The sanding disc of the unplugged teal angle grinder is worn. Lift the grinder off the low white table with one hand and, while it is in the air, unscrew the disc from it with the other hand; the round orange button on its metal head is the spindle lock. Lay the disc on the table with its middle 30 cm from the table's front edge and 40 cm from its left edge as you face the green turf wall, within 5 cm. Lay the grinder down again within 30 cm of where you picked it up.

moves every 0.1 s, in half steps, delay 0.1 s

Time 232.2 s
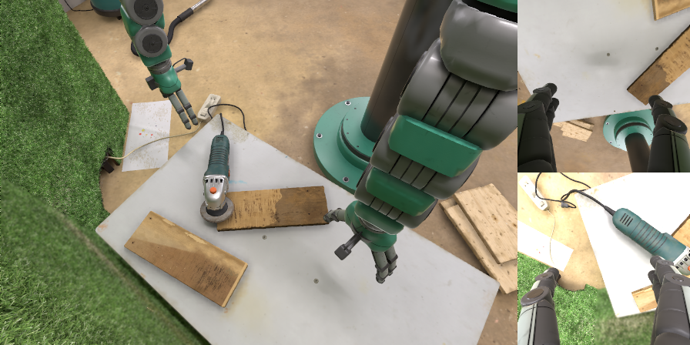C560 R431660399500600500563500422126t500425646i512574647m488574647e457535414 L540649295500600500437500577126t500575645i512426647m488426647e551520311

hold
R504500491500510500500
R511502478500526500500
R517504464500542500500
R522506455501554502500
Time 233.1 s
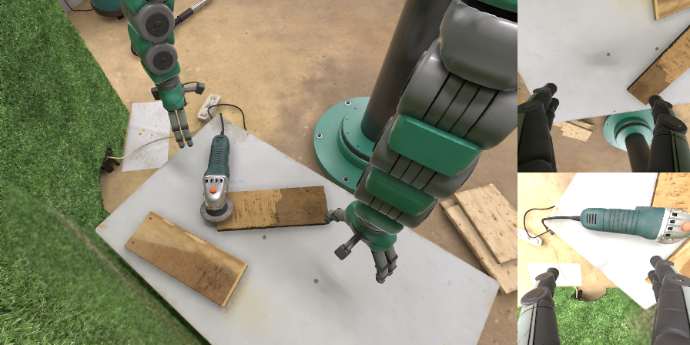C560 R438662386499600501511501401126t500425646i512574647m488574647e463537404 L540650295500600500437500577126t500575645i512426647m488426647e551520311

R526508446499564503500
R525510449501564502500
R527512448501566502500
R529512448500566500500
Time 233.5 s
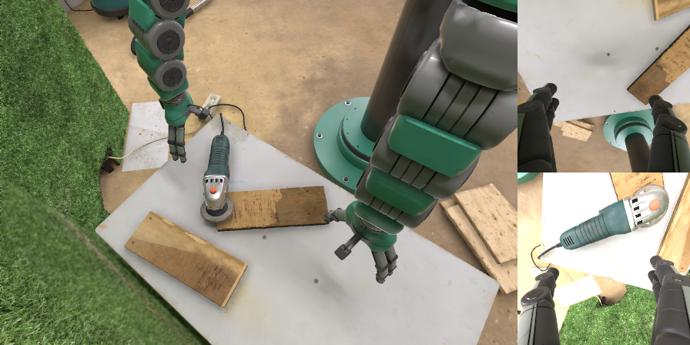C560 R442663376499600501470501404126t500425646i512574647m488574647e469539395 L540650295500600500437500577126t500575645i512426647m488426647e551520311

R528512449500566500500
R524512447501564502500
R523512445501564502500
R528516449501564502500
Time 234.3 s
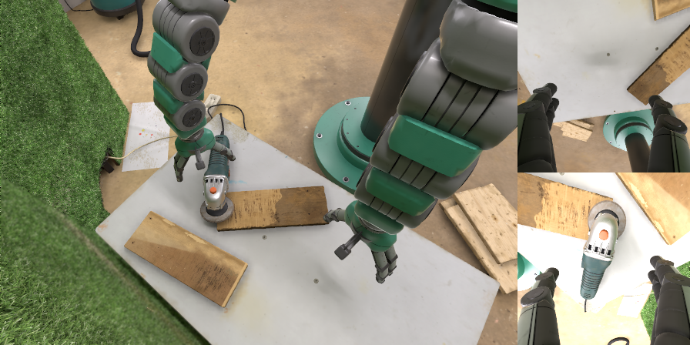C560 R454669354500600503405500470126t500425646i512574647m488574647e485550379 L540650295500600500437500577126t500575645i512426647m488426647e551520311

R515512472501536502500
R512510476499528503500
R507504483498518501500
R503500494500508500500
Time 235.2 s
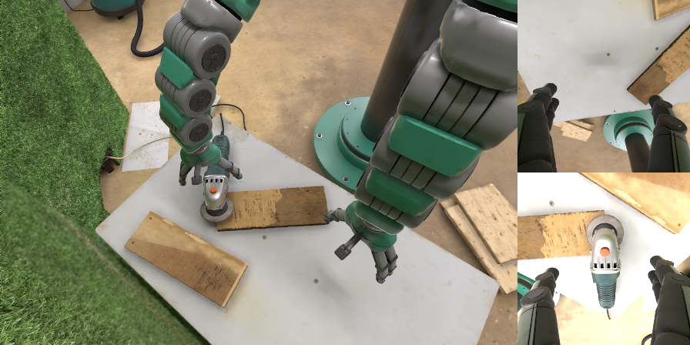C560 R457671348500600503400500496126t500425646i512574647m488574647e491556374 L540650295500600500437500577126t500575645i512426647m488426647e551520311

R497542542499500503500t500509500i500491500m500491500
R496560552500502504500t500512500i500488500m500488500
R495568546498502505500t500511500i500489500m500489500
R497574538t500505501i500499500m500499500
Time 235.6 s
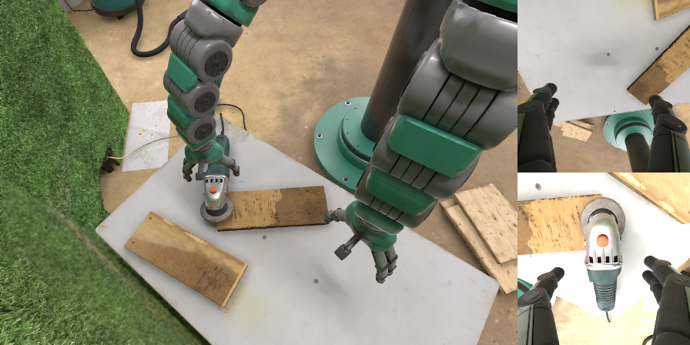C560 R457680356498600503400498497111t500435646i512563647m488563647e489560377 L540650295500600500437500577126t500575645i512426647m488426647e551520311

R499572523t500511503i500491502m500491502
R498564510t500498499i500497499m500497499e494560510
R498554501t500499498i500497499m500497499e491552509
R498544501t500498498e488540511
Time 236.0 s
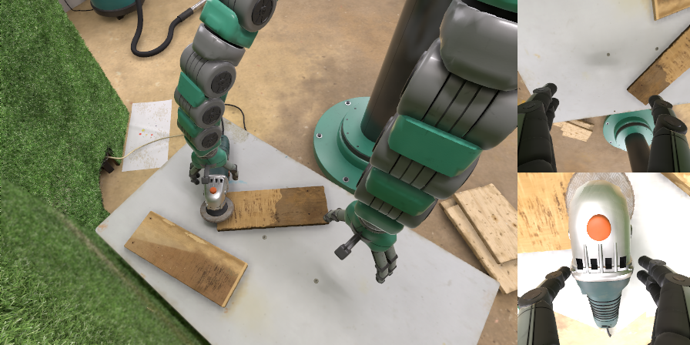C560 R456695360497600503400497497099t500441647i512557648m488557648e488573381 L540650295500600500437500577126t500575645i512426647m488426647e551520311

R500534500t500511501i500493501m500493501e493532508
R501520502t500501500i500501500m500501500e498518505
Rt500499500i500501500m500501500e499506503
hold
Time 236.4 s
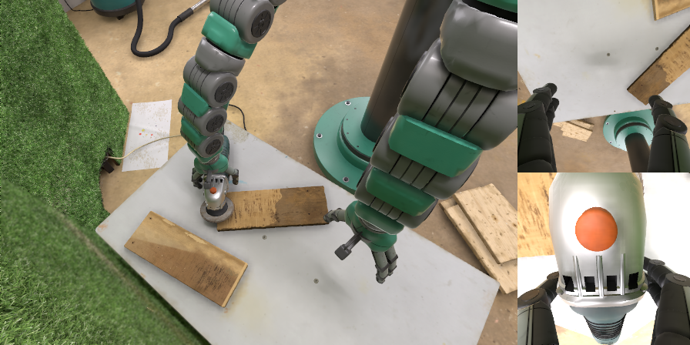C560 R456701360497600503400497497094t500444646i512555647m488555647e487580382 L540650295500600500437500577126t500575645i512426647m488426647e551520311

Rt500498499
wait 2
R500500500t500506500i500496500m500496500
hold
Ri500496500m500496500
Ri500496500m500496500
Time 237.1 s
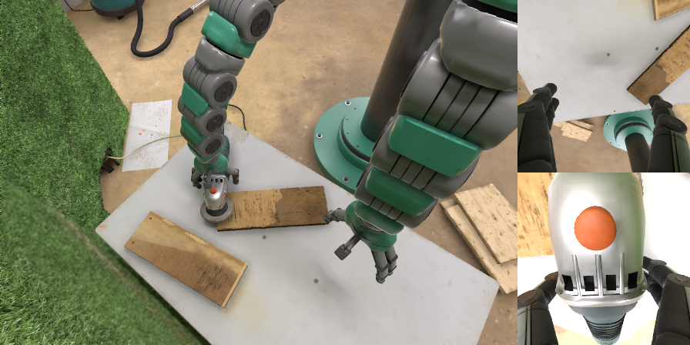C560 R456701360497600502400497497093t500445645i512555647m488555647e487580382 L540650295500600500437500577126t500575645i512426647m488426647e551520311

Rt500501500i500496500m500496500
Rt500501500i500495500m500495500
Rt500503500i500495500m500495500
Rt500503500i500495500m500495500
Rt500504500i500495500m500495500
Rt500503500i500495500m500495500
Rt500503500i500495500m500495500
Rt500503500i500495500m500495500
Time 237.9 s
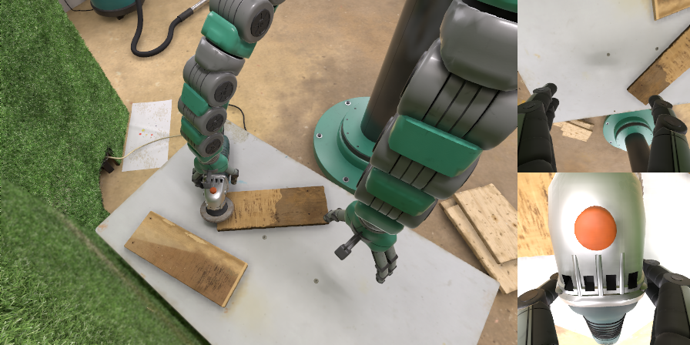C560 R456701360497600502400497497077t500451645i512544647m488544647e487580382 L540650295500600500437500577126t500575645i512426647m488426647e551520311

Rt500504500i500495500m500495500
Rt500504500i500495500m500495500
Rt500504500i500495500m500495500
Rt500505500i500495500m500495500
Rt500505500i500495500m500495500
Rt500499500i500495500m500495500
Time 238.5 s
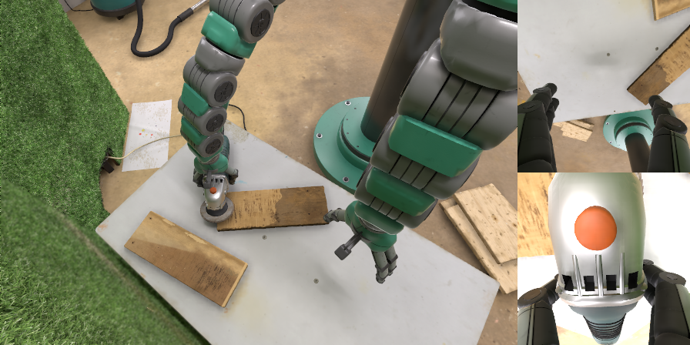C560 R456701360497600502400497497064t500456645i512537647m488537647e487580382 L540650295500600500437500577126t500575645i512426647m488426647e551520311

Rt500499500i500499500m500495500
Rm500495500
Ri500501500m500495500
Rt500508500i500494499m500495499
Rt500522496i500484496m500486496
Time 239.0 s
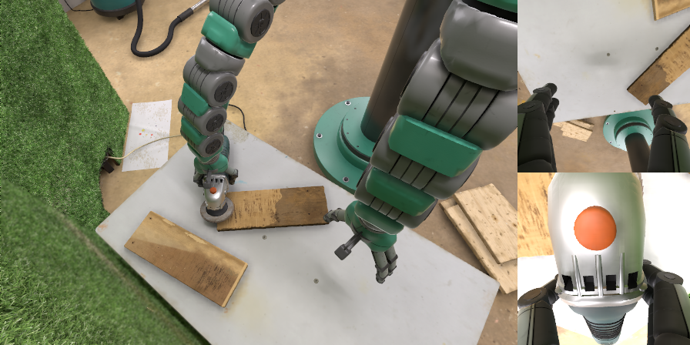C560 R456701360497600502400497497060t500456646i512535647m488532647e487580382 L540650295500600500437500577126t500575645i512426647m488426647e551520311

Rt500534491i500475493m500476492
R501492502503500501500t500535489i500473492m500474491 L498496505505508504500
R500478504506500499500t500534490i500470491m500470490 L493488517508520511500
R497460508508500498500t500531491i500469491m500469490 L488480529515530519500
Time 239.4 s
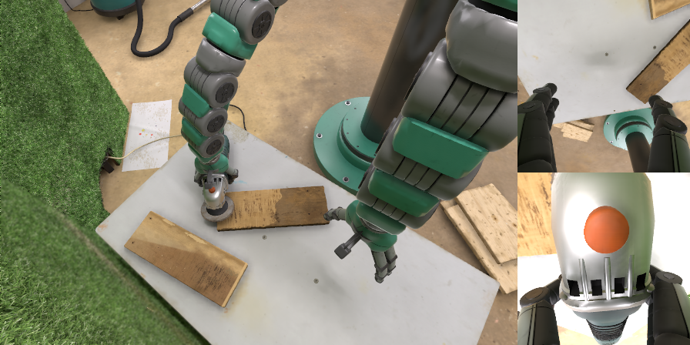C560 R456701361497600504400497497050t500465644i512533646m488531647e487581382 L540649296498600502440497580126t500575645i512426647m488426647e552519310

R496448513512500498500t500529492 L485476537518540526500e556482464
R499432519515500499500m500468489 L485472540517546532500e564488462
R500428522517500498500 L484470542517548536500e569492464
R499428523517500498500 L483470545516548539500e574502465
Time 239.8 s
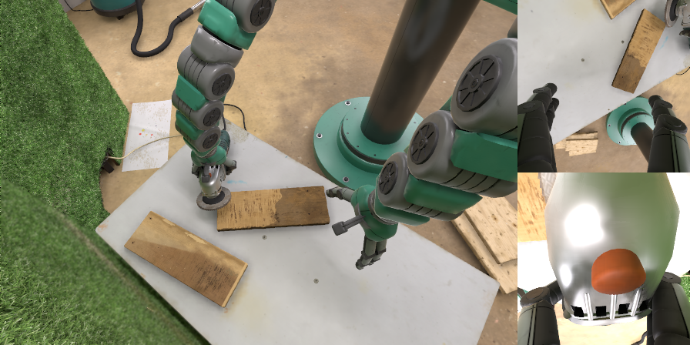C560 R456691364498599512400498496048t500466643i512530646m488531648e487573380 L536644304481597516468478592126t500575645i512426647m488426647e563516304

R499432516512498498500i500474492m500467487 L482470543513546543500e578512468
R503428505504494498500 L481470542510546545500
R511430503492488493500 L482472543509544547500
R521436509483482489500 L483474545505542549500
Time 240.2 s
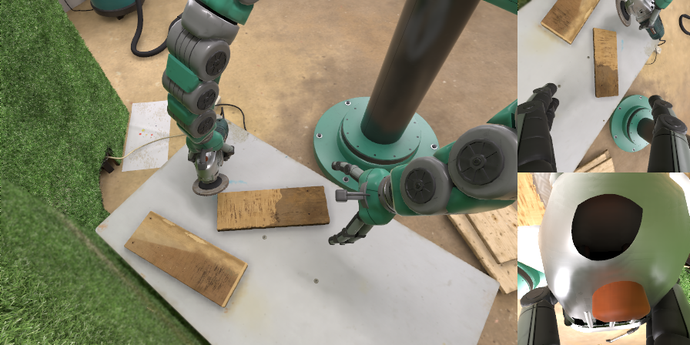C560 R456678368499599516400500493047t500466643i512530646m488530648e487560379 L531637313461586533509468594126t500575645i512426647m488426647e578517298

R522432507477478487500 L484474547504540550500
R523432509476476488500 L484472542502538551500e545540499
R523434509476476488500 L484472542501534554500e532540497
R524434508477476487500 L482472543497532556500e520542492
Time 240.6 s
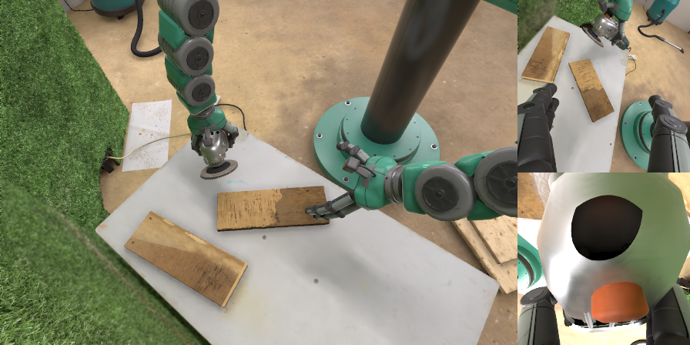C560 R462666370506600498403506477047t500466643i512530646m488530648e479542388 L527631323444568548545477586126t500575645i512426647m488426647e590525298

R523434509477476487500 L480474544494530557500e509542491
R520432508475476486500 L480474544495526559500e500548491
R525436509476476485500 L478476543495524559500e494552497
R524432508476476488500 L475476543491520561500e486554503
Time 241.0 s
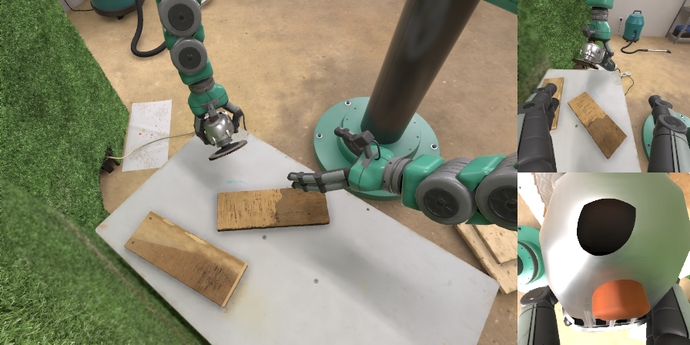C560 R467654371517597482409509459047t500466643i512530646m488530648e473530401 L522625333432544558566504575126t500575645i512426647m488426647e593533296

R522432507476476488500 L473476543490518562500e478556509
R520436508476476488500 L472478546490514562500e469560514
R520436508476476488500 L467478544489510560500e462560522
R520438508476476488500 L466482543488506558500e457558525
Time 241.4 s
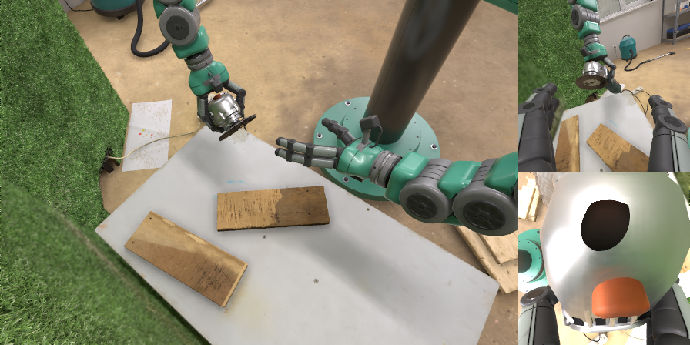C560 R472644373528591470417508445047t500466643i512529646m488531648e470523415 L517619341426521563566535566126t500575645i512426647m488426647e589544297

R517444507477478490500 L468484537489504553500e454554520
R517450507479480491500 L471486531488502547500
R514454506483484493500 L474490527489500540500
R512458505486486494500 L476490524491498534500
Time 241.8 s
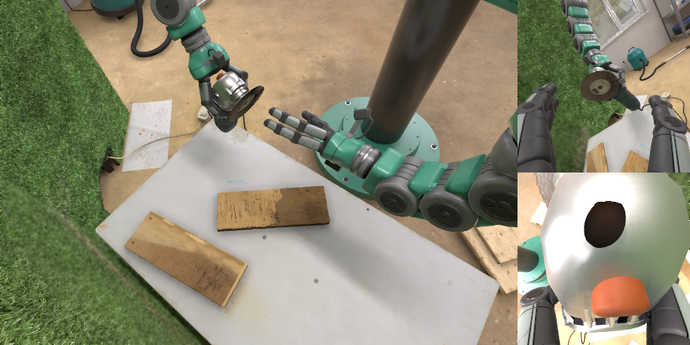C560 R477632374542581460428503431047t500466643i512529646m488530648e467520425 L509615349424497565547567558126t500575645i512426647m488426647e579555302

R506466503487488496500 L480492522494498528500
R505474504489490497500 L486496516497498520500
L493498508
R498490501 L498500501499500503500
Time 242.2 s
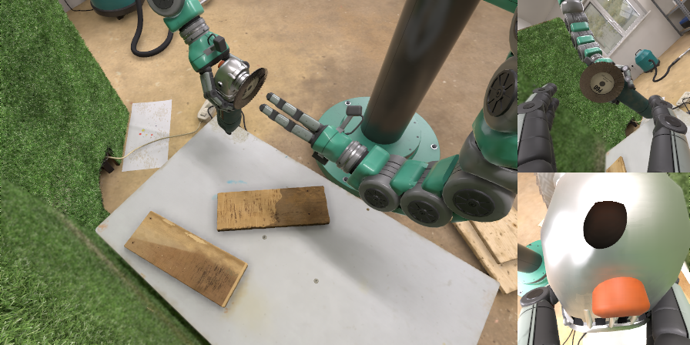C560 R480627375548576457434500425047t500466643i512529646m488530648e466519430 L505613353425486564534576555126t500575645i512426647m488426647e573561307

L499500498
hold
hold
hold
Rt500528493m500467486 L484502513497496515500t500495500i500505500m500505500
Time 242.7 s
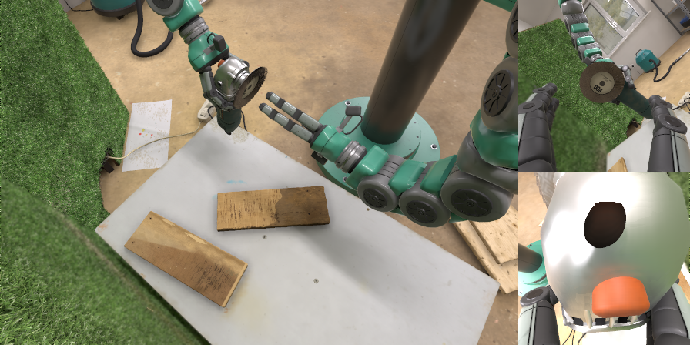C560 R480626375549576457434500425047t500466643i512529646m488530648e466519430 L505613353425486565533577555126t500575645i512426647m488426647e573562307

L467502527492492531500e457544522
L458502536488490533500t500495500i500505500m500505500e450544526
L460498535486490530500t500496500i500504500m500504500
L464496530489492522500t500497501i500503501m500503501
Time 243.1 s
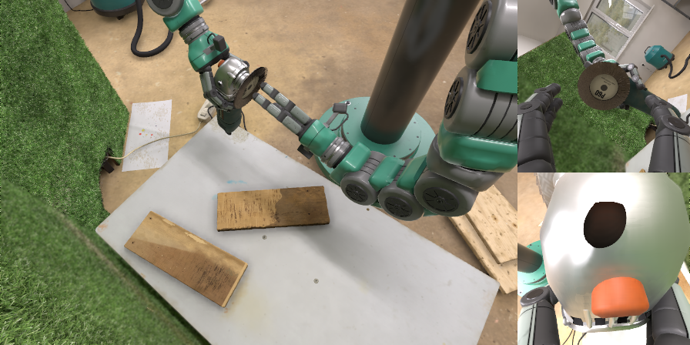C560 R480626375549576457434500425047t500466644i512529646m488530648e466519430 L498613358425476562515585551121t500570646i512432647m488432647e566568311

L468492526493494513500t500487503i500510502m500510502
L474490520t500499500i500499500m500499500
L480490517t500493501i500506501m500506501
L489494510t500506498i500496499m500496499
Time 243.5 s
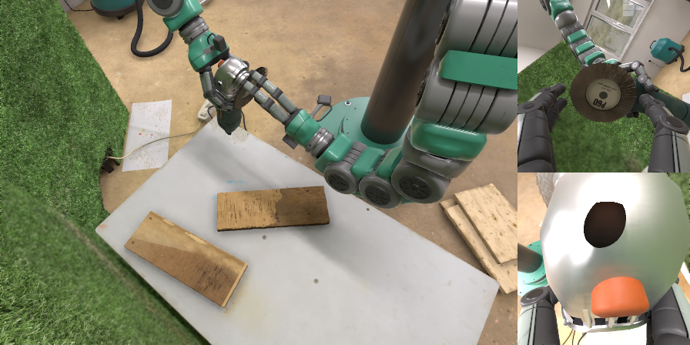C560 R480626375549576457434500425047t500466644i512529646m488530648e466519430 L492612363425473561506588547107t500562648i512438648m488438648e559570316

Lt500498500i500503500m500503500
Lt500505498i500496498m500496498
L500502500t500503499i500497499m500497499
hold
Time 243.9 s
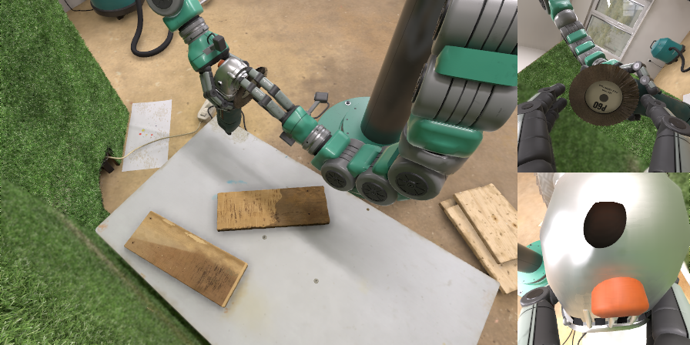C560 R480626375549576457434500425047t500466644i512529646m488530648e466519430 L491611364425473561506588547111t500564646i512436647m488436647e558569317

hold
Lt500496500i500502500m500502500
Lt500490500i500509500m500509500
Lt500488500i500511500m500511500
Lt500491500i500511500m500511500
Lt500498500i500511500m500511500
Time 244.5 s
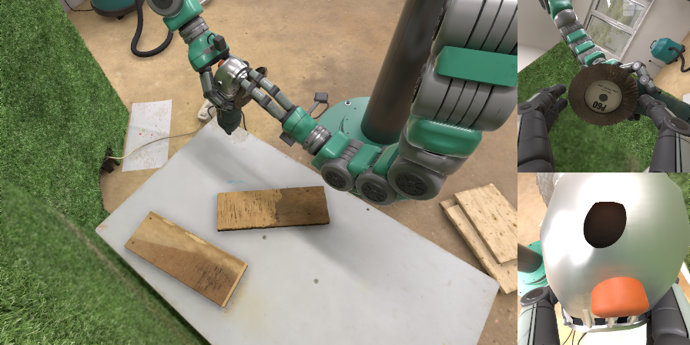C560 R480626375549576457434500425047t500466644i512529646m488530648e466519430 L491611364425473561506588547105t500561646i512439647m488439647e558569317

Lt500500501i500503500m500504500
Lt500484502i500513501m500513501
Lt500468500i500522501m500523501
R500492500501500502500t500528494m500467485 Lt500463498i500527500m500527500
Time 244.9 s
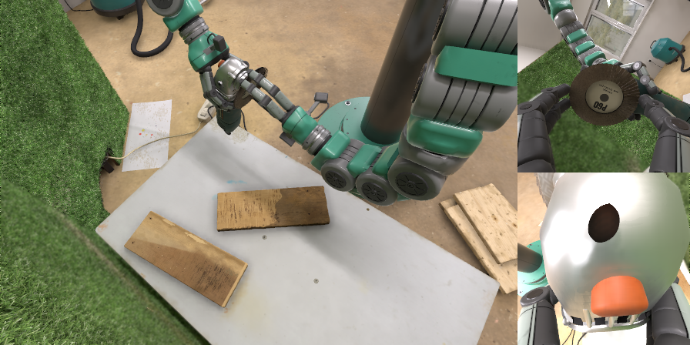C560 R480626375549576457434500425047t500466644i512529646m488530648e466519430 L491611364425473561506588547097t500559646i512445647m488445646e558569317

R502492499505500506500 L498500501t500462496i500531498m500532498
R501492497510500511500 Lt500461495
R501492497512500514500 L497498504t500462495
R504492498513500516500
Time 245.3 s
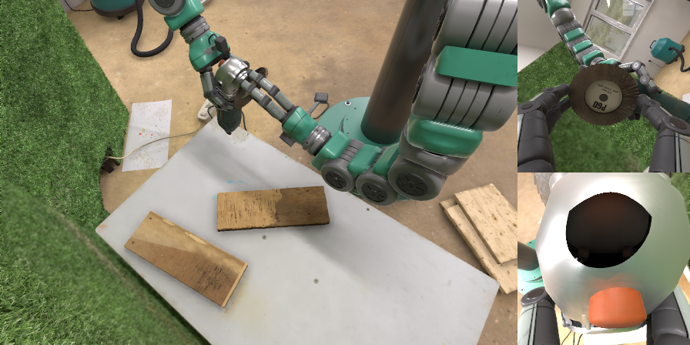C560 R480626374546579459433500425047t500465644i512528646m488530647e467517428 L491611363425473561507588547094t500556646i512446647m488445647e558569317

R504492498513500516500t500531490m500472490
R505492497512500514500
R503492496515500515500 L496500505
R504492495516500517500 L495498507
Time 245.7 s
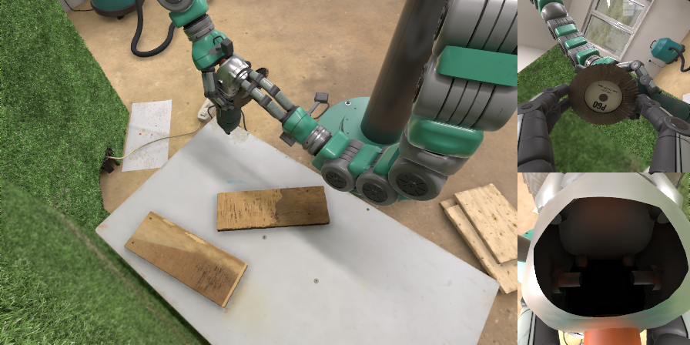C560 R480626374539586465434500425046t500465644i512526645m488530647e468511425 L491611363425473561506588547094t500556646i512445647m488445647e558569317

R507492496516500517500 L495498507
R507492496514498518500
R507494496512498514500
hold
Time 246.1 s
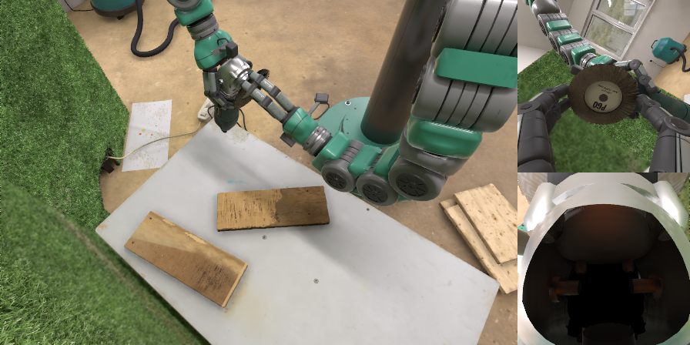C560 R480626374531590471433500426045t500465644i512525645m488531647e471507420 L491611363425472560506588548094t500556646i512445646m488445647e558570317

hold
R506496495515498515500 L491496509524512476500
R508496494519498519500 L491496509550522453500
R509496495516496518500 L492496511562528442500
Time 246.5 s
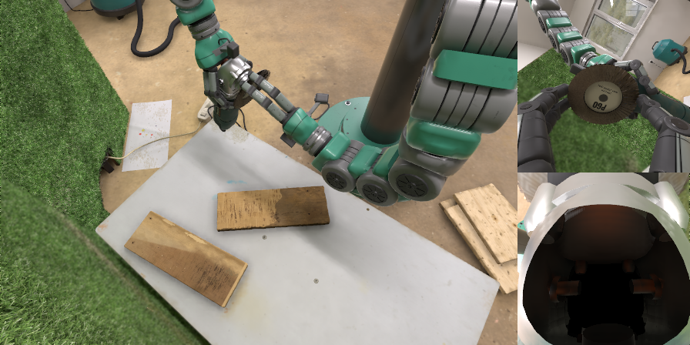C560 R479626374530592473433500426045t500465644i512525645m488531647e472506419 L491611363425472560511584554094t500556646i512445646m488445646e558570317

L491494509564526442500
Ri500482495 L496496502567524442500t500462496i500522499m500527498
L497496499570524443500t500463496i500518499m500525498
R505498502 L497496499570522443500
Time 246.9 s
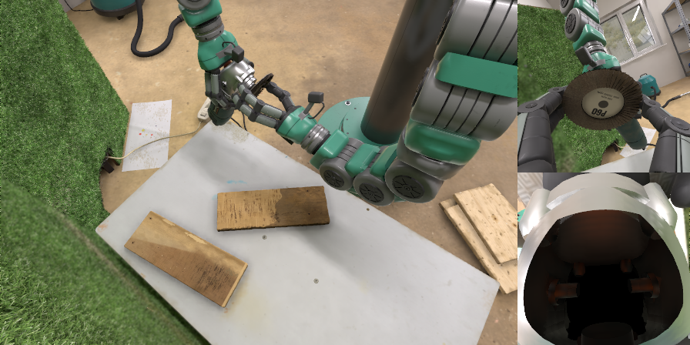C560 R480626374525594478433500425044t500466644i512523644m488530647e475503413 L490611364425474561546547576085t500555645i512456646m488451646e557569314

L497498499569522441500
L497498499570522441500
L497498499569520441500t500465497i500516499
L498500496568518440500t500466498i500515500m500524499
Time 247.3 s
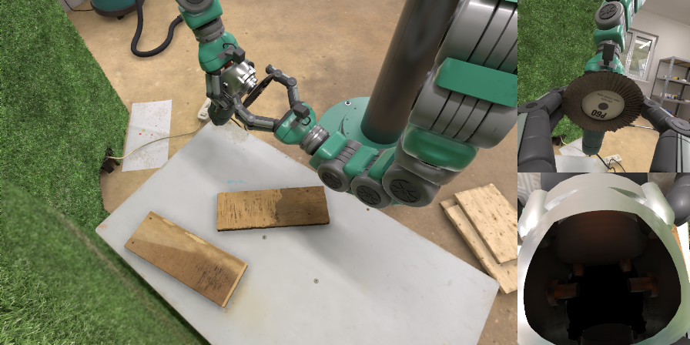C560 R480626374526595480435502424044t500465644i512523645m488530647e476503412 L491611365427473563569477569084t500555645i512456646m488451646e556569312

R501496502500504509500 L498500496567516438500
L501502497569516437500i500517499m500526498
L501502497567518438500t500467497i500520498m500529497
L503502496566520436500
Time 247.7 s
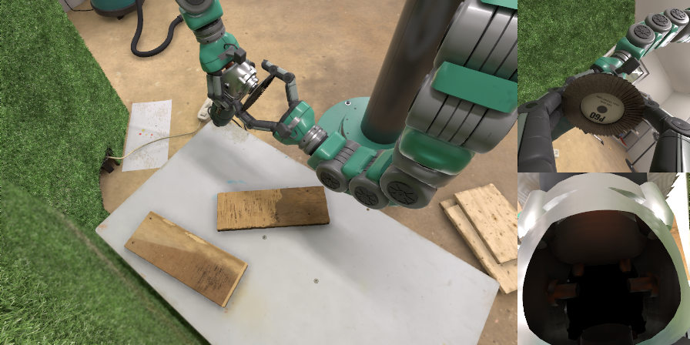C560 R481626374526594480435502424044t500465644i512523645m488530647e476503412 L490610365427471563558425533083t500551645i512454647m488448647e556570311

L505500497566520436500t500473497i500522498m500532497
L507500496568522440500t500478499i500524498m500534497
L511500499569524441500t500485499i500519499m500527499
L512500501570526439500t500493501i500509502m500521500
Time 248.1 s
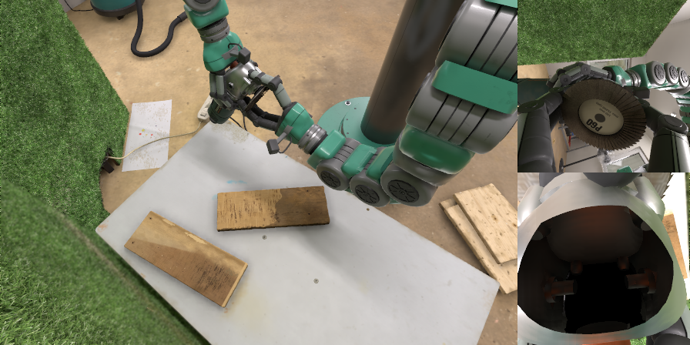C560 R482626374523595480435500424044t500464644i512521645m488529647e478502411 L489611364425473561522404485066t500537645i512459645m488448646e555570311

L513496502571526438500t500502501i500500502m500515500
L514494502574528439500t500510502i500491504m500510501
L516494505575528436500t500514501i500485504m500507501
R498492501501500502500 L500498500485494510500t500511500
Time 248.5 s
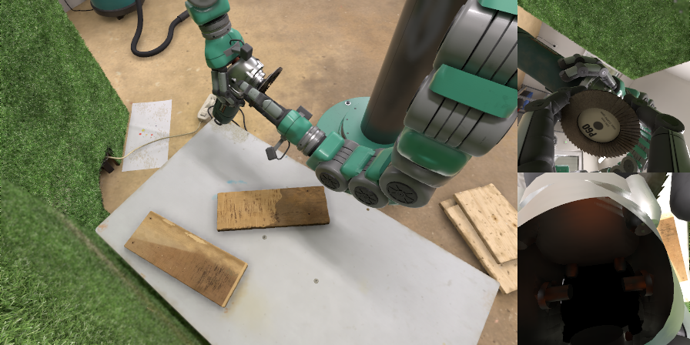C560 R483625374525595479436500424044t500462644i512519645m488527647e477501413 L488612363425472560482421441062t500538646i512471643m488447646e555571311

hold
Ri500483493m500473490 Lt500494499i500505499m500513500
L499498498t500491499m500509500
Lt500493499m500512499
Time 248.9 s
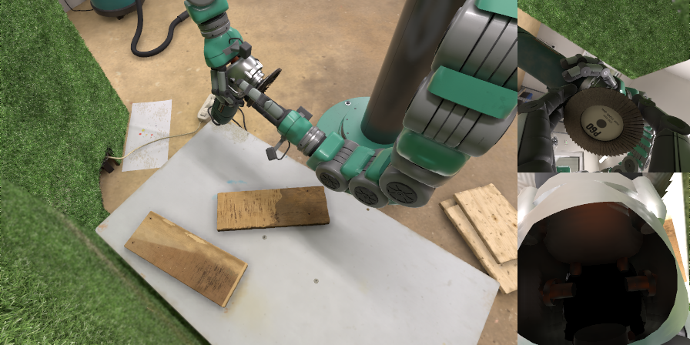C560 R483624374526594478436500423043t500465644i512521645m488529647e477501414 L488612364424472559489417446081t500550646i512454647m488450647e555571311

Lt500487499i500511499m500520499
Lt500482498i500514499m500525498
Lt500492500i500506500m500511500
Lt500503500i500498500m500499500
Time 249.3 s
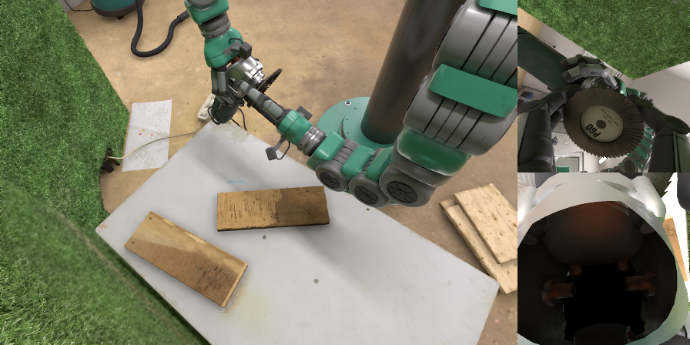C560 R483624374525594479435500424043t500465644i512521644m488529647e477501413 L488612364424473560487417446069t500542645i512461646m488451646e555571311

Lt500505500i500496500m500498500
Lt500505500i500496500m500499500
Lt500504500i500495500m500500501
Lt500505501i500495501m500499501
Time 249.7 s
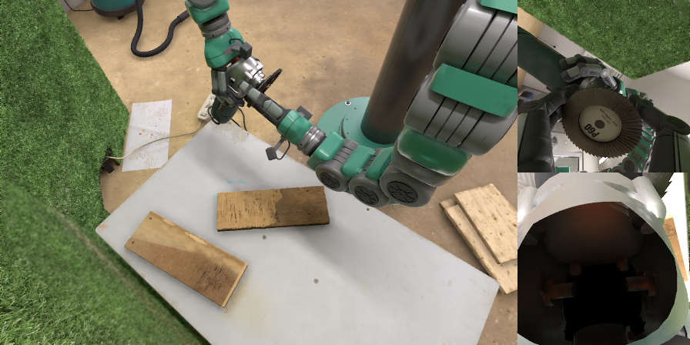C560 R483624374525594479435500424043t500465644i512521644m488529647e477501413 L488612363424473560487417446076t500545645i512459646m488446646e555571311

Lt500511501i500484501m500493501
Lt500516501i500481501m500486500
Lt500515500i500482500m500484499
Lt500512499m500492499
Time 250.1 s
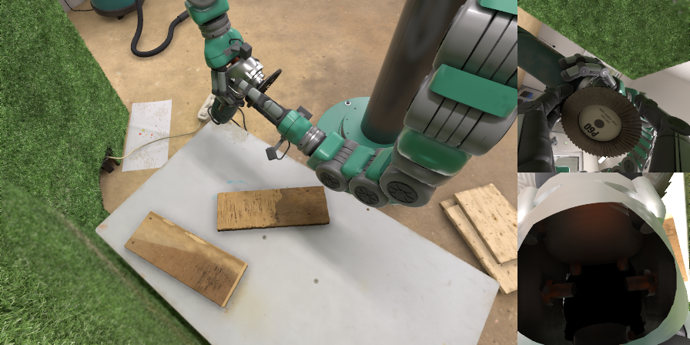C560 R483625374525594479435500424043t500465644i512521644m488529647e477501413 L488612363424473560487417446091t500553646i512449647m488442647e555571311

Lt500506499m500500499
Lm500504500
hold
hold
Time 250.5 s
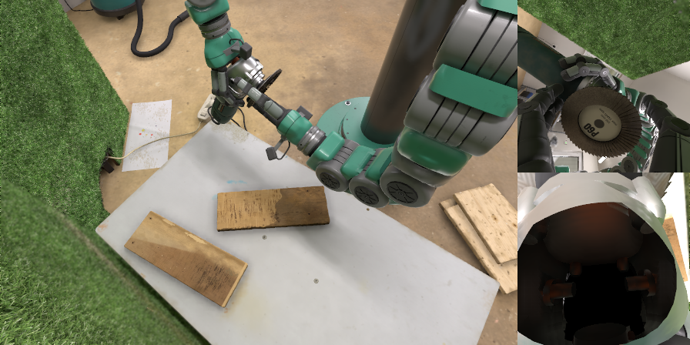C560 R483625374525594479435500424043t500465644i512521644m488529647e477501413 L488612363424473560487417446115t500566646i512435647m488433646e555571311

L512500501505500504500
L529500499510498511500
L541502497515496515500
L546502496516496517500
